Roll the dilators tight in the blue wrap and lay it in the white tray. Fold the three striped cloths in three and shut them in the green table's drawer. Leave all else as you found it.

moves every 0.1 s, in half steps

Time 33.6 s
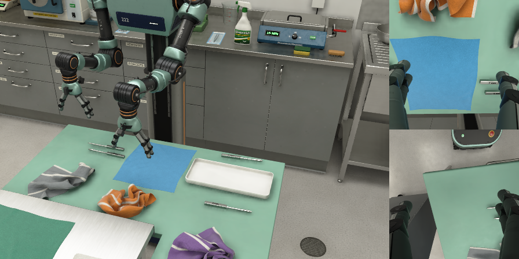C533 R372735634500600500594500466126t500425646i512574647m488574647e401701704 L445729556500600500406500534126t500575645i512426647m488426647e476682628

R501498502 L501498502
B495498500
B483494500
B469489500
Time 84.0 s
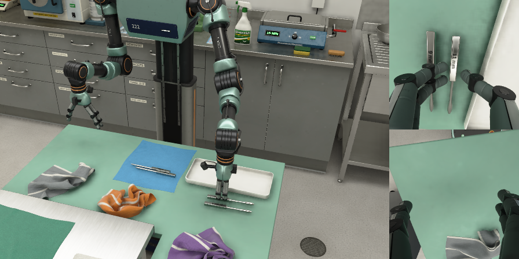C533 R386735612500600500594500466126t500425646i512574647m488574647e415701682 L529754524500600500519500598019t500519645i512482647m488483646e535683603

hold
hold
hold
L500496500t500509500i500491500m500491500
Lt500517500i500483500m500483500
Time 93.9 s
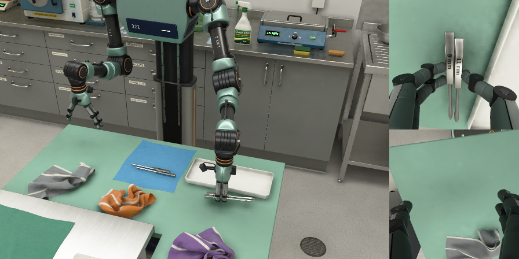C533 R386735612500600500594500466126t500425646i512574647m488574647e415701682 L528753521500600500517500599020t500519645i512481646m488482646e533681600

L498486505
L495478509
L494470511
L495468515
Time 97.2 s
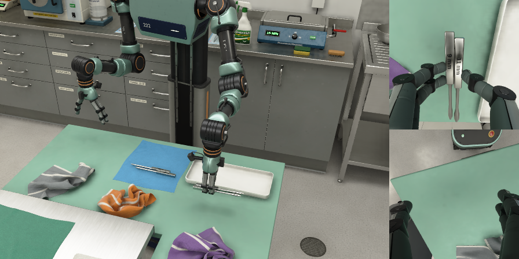C533 R391735624500600500589500454126t500425646i512574647m488574647e429701689 L517742519500600500530500595020t500519645i512481646m488482646e539683596

B498502496
hold
B499502497
B498506491
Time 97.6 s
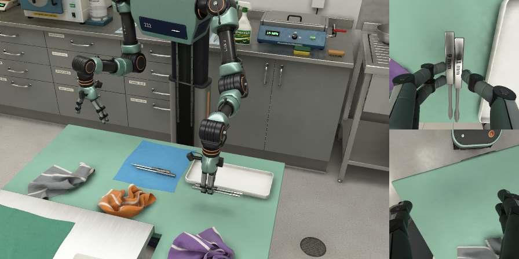C533 R391735625500600500588500453126t500425646i512574647m488574647e430701690 L517742519500600500531500595020t500519645i512481646m488482646e539683595

B497509488
B497506491
hold
hold
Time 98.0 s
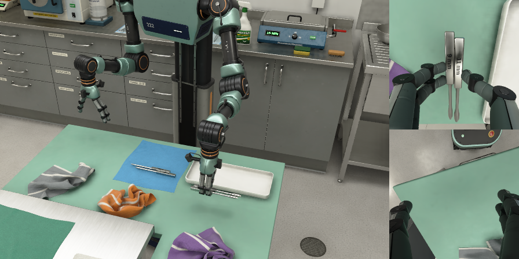C533 R392735627500600500587500451126t500425646i512574647m488574647e433701691 L515742517500600500534500594020t500519645i512481646m488482646e539683594

hold
hold
hold
hold
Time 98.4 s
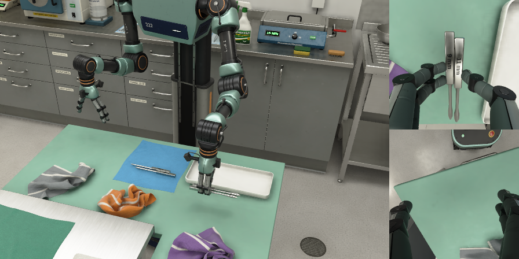C533 R391735627500600500587500451126t500425646i512574647m488574647e432701691 L514742518500600500533500594020t500519645i512481646m488482646e539683594

hold
hold
hold
hold
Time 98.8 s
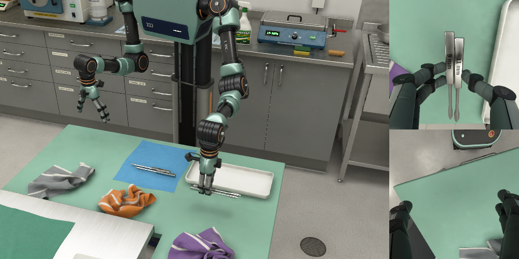C533 R392735627500600500587500451126t500425646i512574647m488574647e432701691 L515742518500600500533500594020t500519645i512481646m488482646e539683594

hold
hold
hold
hold
hold
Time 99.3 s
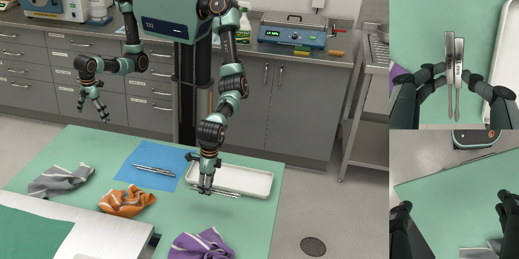C533 R392735627500600500587500451126t500425646i512574647m488574647e432701691 L515742518500600500533500594020t500519645i512481646m488482646e539683594

hold
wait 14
L498496504500502500500
L499496506500506500500
L495496508500510500500
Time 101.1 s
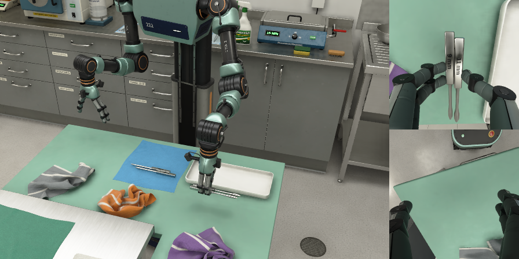C533 R392735627500600500587500451126t500425646i512574647m488574647e432701691 L515742518500600500536500593020t500519645i512481646m488482646e539683594

L494494509500516500500
L490494511500522500500
L491494512500526500500
L488494515500530500500
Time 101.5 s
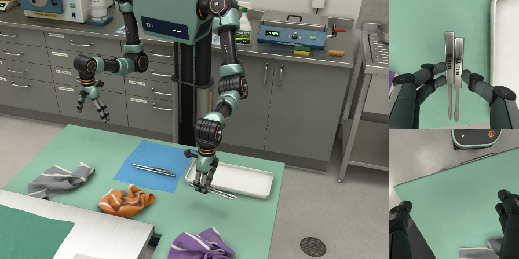C533 R392735627500600500587500451126t500425646i512574647m488574647e432701691 L513741520500600500551500586020t500519645i512481646m488482646e539684595

L486494516500534500500
L486494516500536500500
L486494516498536501500
L486494516498536501500
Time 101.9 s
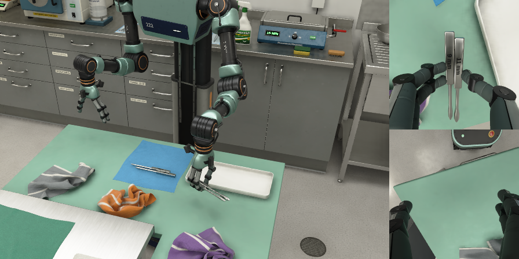C533 R392735627500600500587500451126t500425646i512574647m488574647e432701691 L510741522500600500572500570020t500519645i512481646m488482646e538686597

L484494517500534500500
L484496517500534500500
L484496517500534500500
L486496516500534500500
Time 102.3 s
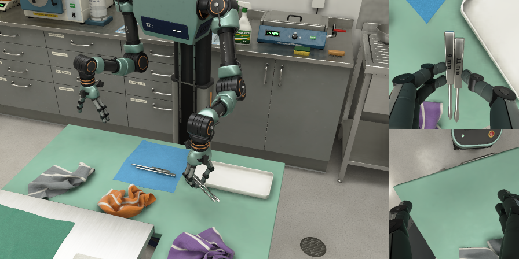C533 R392735627500600500587500451126t500425646i512574647m488574647e432701691 L507741525500600500587500550020t500519645i512481646m488482646e537688599

L486494516500534500500
L484494517500536500500
L484496517500536500500
L484496517500534500500
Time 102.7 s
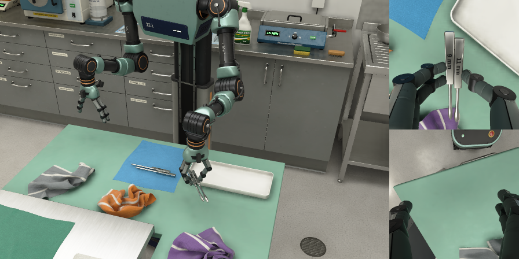C533 R392735627500600500587500451126t500425646i512574647m488574647e432701691 L504740528500600500597500525020t500519645i512481646m488482646e536689601

L485496518500534500500
L485496518500534500500
L483496518500534500500
L483496518500534500500
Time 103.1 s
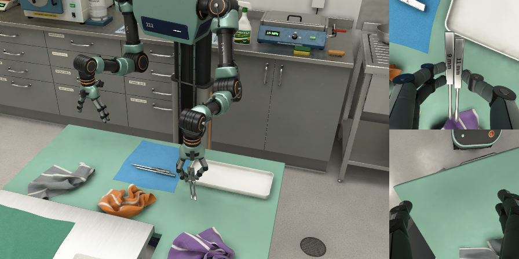C533 R392735627500600500587500451126t500425646i512574647m488574647e432701691 L501740531500600500600500503020t500519645i512481646m488482646e534690603

L484496517500534500500
L485496518498534501500
L484498519498534501500
L484498519500536500500
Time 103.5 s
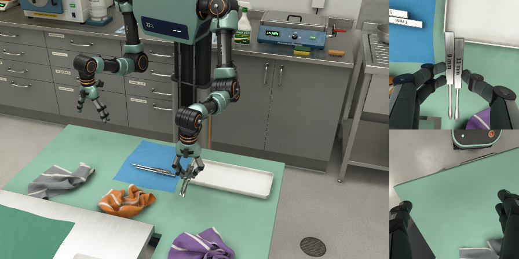C533 R392735627500600500587500451126t500425646i512574647m488574647e432701691 L497740535499600500597501475020t500519645i512481646m488482646e533692605

L483496518500536500500
L483496518500534500500
L484496519499534498500
L482496520500534500500
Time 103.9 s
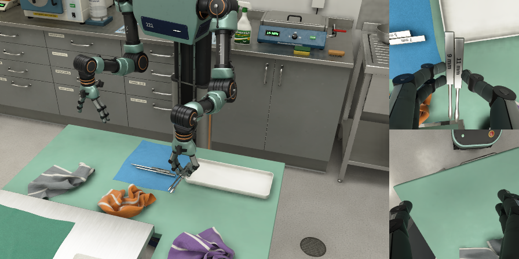C533 R392735627500600500587500451126t500425646i512574647m488574647e432701691 L494740538500600500589500454020t500519645i512481646m488482646e530694608

L482498520500534500500
L481498519500534500500
L479498520500536500500
L481498519500534500500
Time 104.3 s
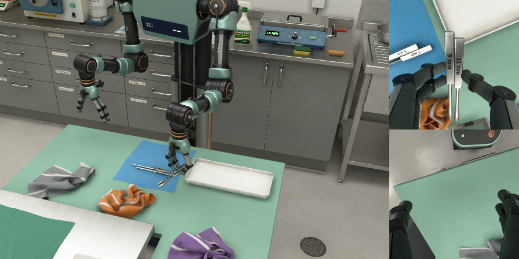C533 R392735627500600500587500451126t500425646i512574647m488574647e432701691 L489740542500600500572500430020t500519645i512481646m488482646e527695611

L480498521500534500500
L480498521500534500500
L480498521500534500500
L480500521500534500500
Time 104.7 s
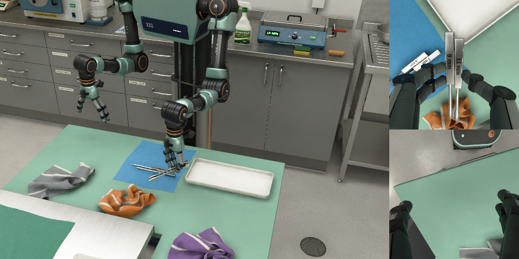C533 R392735627500600500587500451126t500425646i512574647m488574647e432701691 L485741546500600501552500415020t500519645i512481646m488482646e523696614

L480500521498534501500
L480500521498534501500
L480500521500534500500
L480502521500536500500
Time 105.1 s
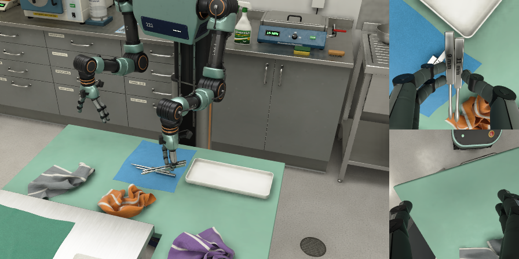C533 R392735627500600500587500451126t500425646i512574647m488574647e432701691 L481741550500600500531500405020t500519645i512481646m488482646e519697618

L480502521500534500500
L480502521500534500500
L480502521500534500500
L483502522500536500500
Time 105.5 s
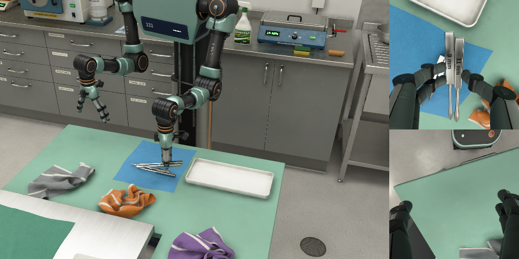C533 R392735627500600500587500451126t500425646i512574647m488574647e432701691 L476743554500600500503500400020t500519645i512481646m488482646e515698622

L483502522500534500500
L483504522500534500500
L483506522500534500500
L486506520500532500500
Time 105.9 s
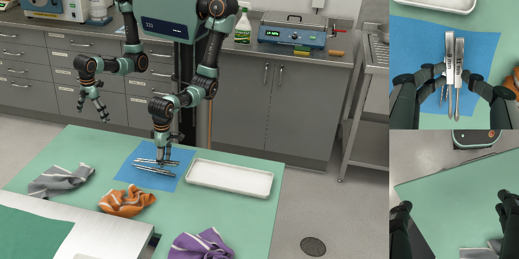C533 R392735627500600500587500451126t500425646i512574647m488574647e432701691 L473744558500600500481500402020t500519645i512481646m488482646e512699626

L486508520500528500500
L492516517500518500500
L492526514
L496524509498502501500
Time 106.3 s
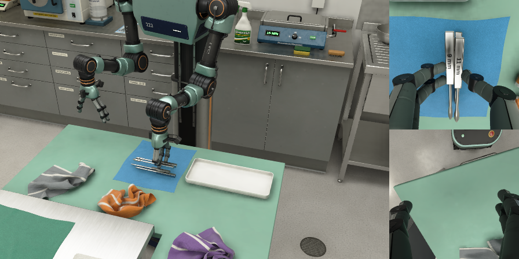C533 R392735627500600500587500451126t500425646i512574647m488574647e432701691 L471748561500600501467501406020t500519645i512481646m488482646e510699629

L497516507
L500508504500500500500
hold
hold
hold
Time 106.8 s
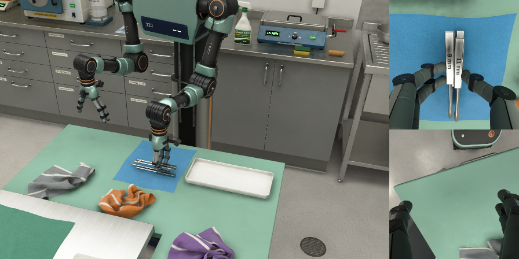C533 R392735627500600500587500451126t500425646i512574647m488574647e432701691 L470751562500600500467500406020t500519645i512481646m488482646e510699630

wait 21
L501498502
L501500502
L503502501
L503504501498502501500
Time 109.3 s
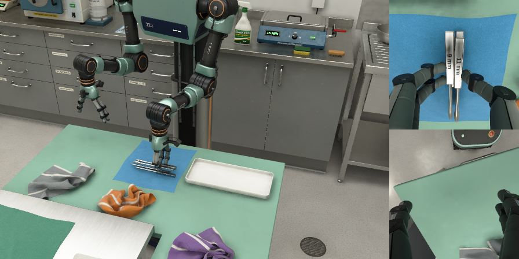C533 R392735627500600500587500451126t500425646i512574647m488574647e432701691 L471751562500600500467500406020t500519645i512481646m488482646e510699630

L503506501
L503506501500502500500
L503504501
L500502500
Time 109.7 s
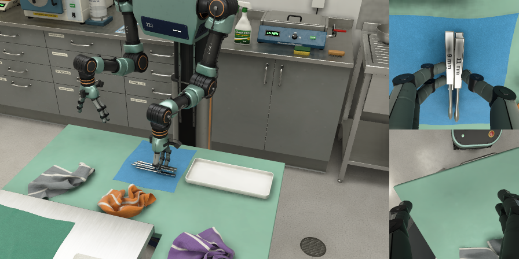C533 R392735627500600500587500451126t500425646i512574647m488574647e432701691 L471753561500600500465500406020t500519645i512481646m488482646e511699630

hold
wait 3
L501498502
L501500502
hold
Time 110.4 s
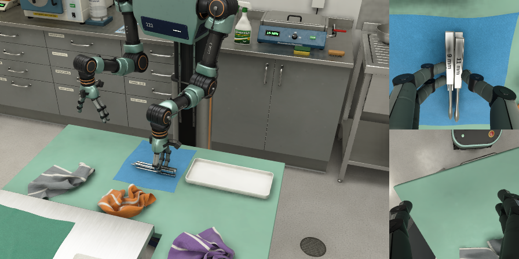C533 R392735627500600500587500451126t500425646i512574647m488574647e432701691 L471754561500600500465500406020t500519645i512481646m488482646e511699630

L501500502
hold
L502500503
L502500503
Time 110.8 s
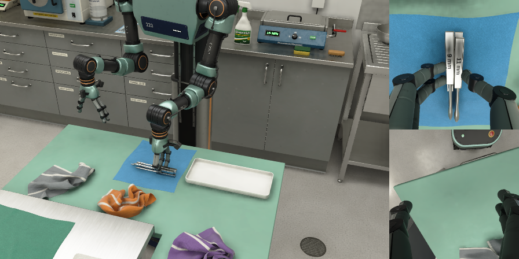C533 R392735627500600500587500451126t500425646i512574647m488574647e432701691 L471754561500600500465500406020t500519645i512481646m488482646e511699630

L501500502
L501500502
L501500502
hold
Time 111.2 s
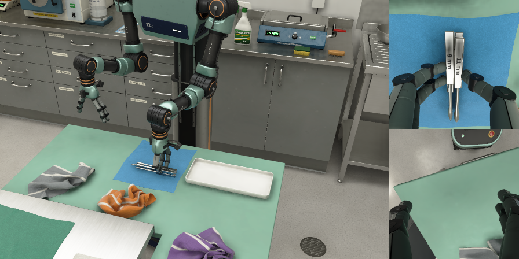C533 R392735627500600500587500451126t500425646i512574647m488574647e432701691 L471755561500600500465500406020t500519645i512481646m488482646e511699630

L501500502498502501500
hold
hold
hold
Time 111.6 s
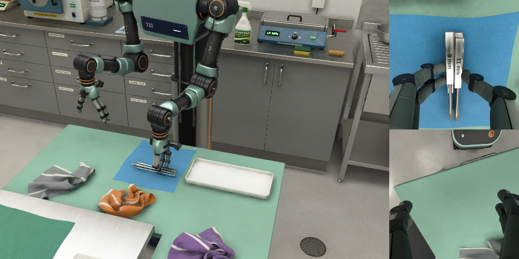C533 R392735627500600500587500451126t500425646i512574647m488574647e432701691 L471755561500600499465499406020t500519645i512481646m488482646e511699631

hold
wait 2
L501498502
Lt500486495i500511497m500511497
Lt500498499i500502499m500502499
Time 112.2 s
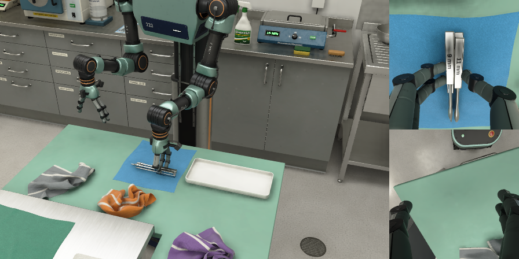C533 R392735627500600500587500451126t500425646i512574647m488574647e432701691 L471755561500600499465499406021t500519645i512481646m488482646e511699631

Lt500501500i500499500m500499500
Lt500502500i500498500m500498500
Lt500503500i500496500m500497500
Lt500505500i500495500m500494500
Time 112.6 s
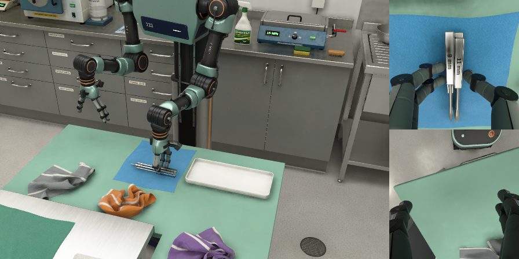C533 R392735627500600500587500451126t500425646i512574647m488574647e432701691 L471755561500600499465499406027t500522645i512478646m488479646e511699631

Lt500506500
Lt500504500
hold
Li500499500
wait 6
L501496502
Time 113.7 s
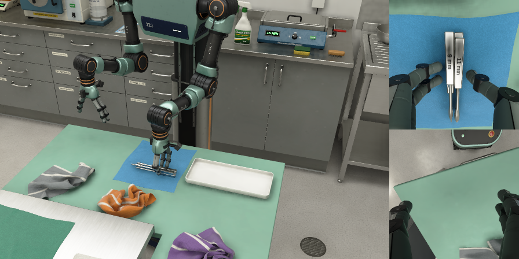C533 R392735627500600500587500451126t500425646i512574647m488574647e432701691 L471755561500600499465499406036t500527645i512474647m488474647e511699631

L501492502
L501488502
L501484502
L501480502
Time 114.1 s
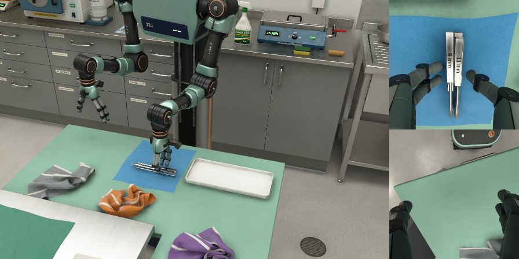C533 R392735627500600500587500451126t500425646i512574647m488574647e432701691 L471753561500600499465499406036t500527645i512474647m488474647e511699631

L501480502
L501480502
L501482502
L501486502
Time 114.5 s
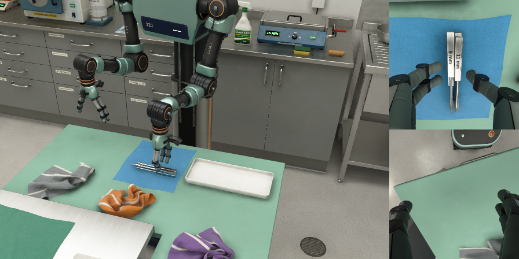C533 R392735627500600500587500451126t500425646i512574647m488574647e432701691 L471750561500600499465499406036t500527645i512474647m488474647e511699631

L501490502
hold
hold
hold
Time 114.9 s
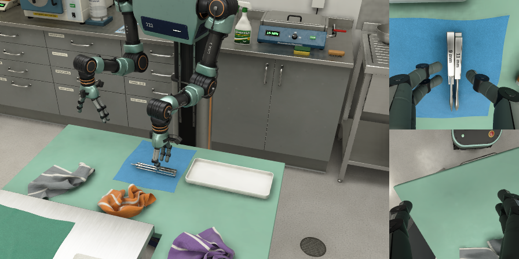C533 R392735627500600500587500451126t500425646i512574647m488574647e432701691 L471748561500600499465499406036t500527645i512474647m488474647e511699630

B499503505
B496510519
B492519537
B488527551
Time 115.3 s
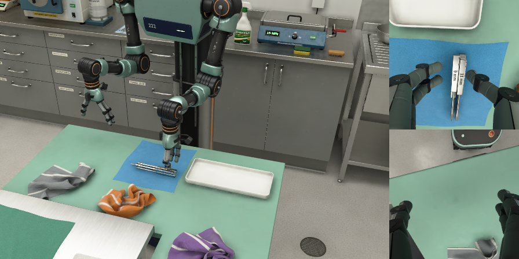C533 R398736622501600500590499456126t500425646i512574647m488574647e437701688 L481748561500600499470499405036t500527645i512474647m488474647e518699631

B487530555
B488528552
B492520539
B496510520
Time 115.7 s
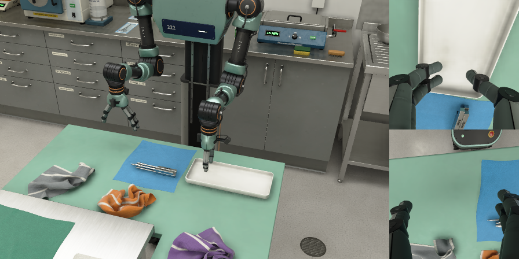C533 R426734608499600500595501470126t500425646i512574647m488574647e450701680 L517748560499600499485499401036t500527645i512474647m488474647e538699636

hold
hold
hold
hold
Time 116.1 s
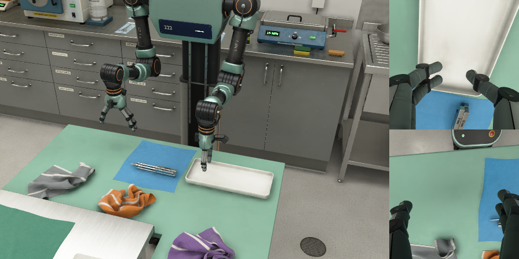C533 R422735608500600500595500470126t500425646i512574647m488574647e450701679 L514748560500600499485499401036t500527645i512474647m488474647e539699636

hold
hold
hold
hold
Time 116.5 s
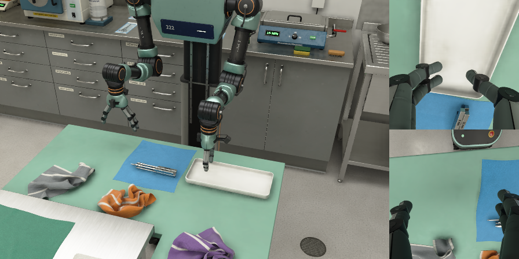C533 R424735608500600500595500470126t500425646i512574647m488574647e450701679 L515748560500600499485499401036t500527645i512474647m488474647e539699636

L498498501
hold
Rt500507500i500494500m500494500 Lt500499500i500501500m500501500
R502498499500502500500t500512500i500488500m500488500 L501498502500496500500t500494499i500504499m500504499
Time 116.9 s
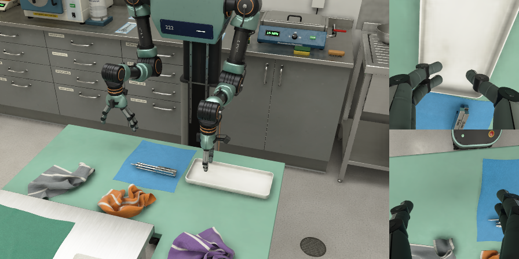C533 R424735608500600500595500470124t500429646i512570647m488570647e450701679 L515748560500600499485499401035t500527645i512474646m488475647e539699636

R499498496500504500500t500511500i500489500m500489500 L500496500500492500500t500499500i500501500m500501500
R495498493500508500500t500509499i500490499m500490499 L497496497500486500500t500494498i500505499m500505499
R494500489500510500500t500507500i500489500m500489500 L495496493500480500500t500501501i500500501m500500501
R494500483500514500500t500506500i500489500m500489500 L497494491500474500500
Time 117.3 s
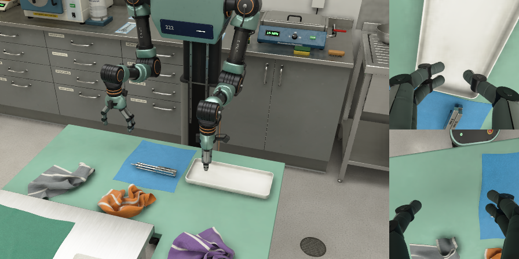C533 R423735606500600501593500464098t500441646i512556647m488556647e449701677 L514748559500600499497499400029t500523645i512477646m488478646e539699635

R494500477500518500500t500506500i500488500m500488500 L497492491500468500500
R493500475498520501500t500506500i500489500m500489500 L496494489500464500500t500501500m500499500
R491502475498522501500t500507500i500489500m500489500 L493494487500460500500
R491502475500522500500t500508500i500488500m500488500 L495492487500460500500
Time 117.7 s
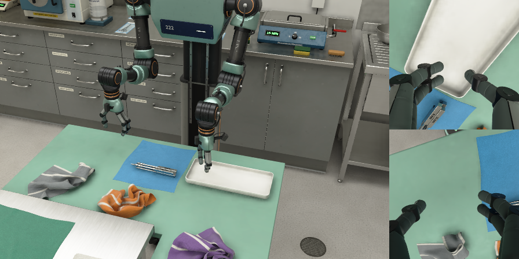C533 R421736601500600500588500452080t500447646i512544647m488544647e446701673 L513747556500600500520500402032t500525646i512476647m488476647e538698632

R491502475500522500500t500509500i500488500m500488500 L494494489500460500500
R491502475500520500500t500509500i500488500m500488500 L495494487500462500500
R493502475500520500500t500509500i500488500m500488500 L493494487500460500500
R494502477498522501500t500509500i500494500m500494500 L496494489500462500500
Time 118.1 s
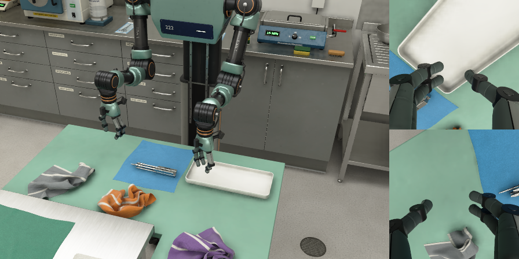C533 R419737595500600501578500437053t500459646i512529647m488529647e444699668 L512746553500600500551500414032t500525645i512476647m488476647e537697629

R494502477498522501500t500511500i500494500m500494500 L493494487500462500500
R495502479500522500500t500512500i500496500m500496500 L493496487500460500500
R494502477500522500500t500512500 L494498489500460500500
R494504477500522500500t500505499i500494499m500494499 L493496487498460501500
